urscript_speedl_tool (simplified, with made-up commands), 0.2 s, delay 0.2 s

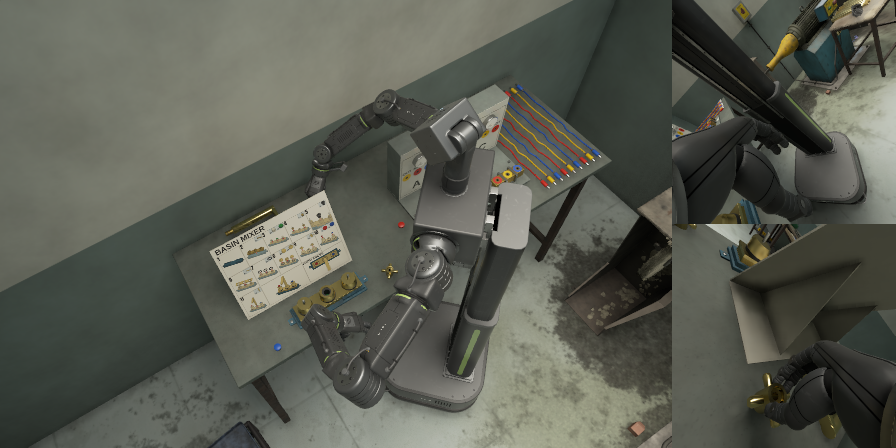R -194 1622 1096, -10 99 4, -36 0 -93, 19, tips 13 21 105, 20 53 106, 5 52 105, -9 34 48, -18 34 43. L -65 1551 547, 0 100 0, -96 0 -27, 62, tips 13 -2 105, 20 -77 106, 5 -77 106, -8 -34 55, -18 -33 50. Base. Camera 1692, -7 85 52, 100 8 0

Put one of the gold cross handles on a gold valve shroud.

right: speedl(in_tool([0.184, 0.051, -0.110, -0.01, 0.00, -0.07]), a=5)
right: rq_move(243)
right: set_thumb([0.000, 0.000, 0.000])
right: set_index([0.000, 0.000, 0.000])
right: set_middle([0.000, 0.000, 0.000])
right: set_ring([0.000, 0.000, 0.000])
right: set_little([0.000, 0.000, 0.000])
left: speedl(in_tool([0.000, 0.000, 0.000, 0.00, 0.00, 0.00]), a=5)
left: rq_move(58)
left: set_thumb([0.000, 0.000, 0.000])
left: set_index([0.000, 0.000, 0.000])
left: set_middle([0.000, 0.000, 0.000])
left: set_ring([0.000, 0.000, 0.000])
left: set_little([0.000, 0.000, 0.000])
set_base([0.000, 0.000, 0.00])
